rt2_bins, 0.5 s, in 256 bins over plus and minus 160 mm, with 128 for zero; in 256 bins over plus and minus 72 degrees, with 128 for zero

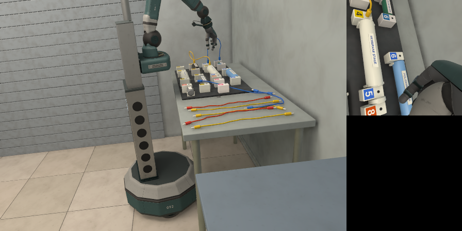R 453 61 1053, -23 -26 -94, 85 42 -32, 14, tips 15 26 125, 15 68 126, 6 44 74. Base. Camera -169 -1700 1371, 16 91 -39, 97 -22 -10

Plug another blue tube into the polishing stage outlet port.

0 110 111 127 133 145 79 217 128 128 128 128 128 128 128 128 128 128 128 128
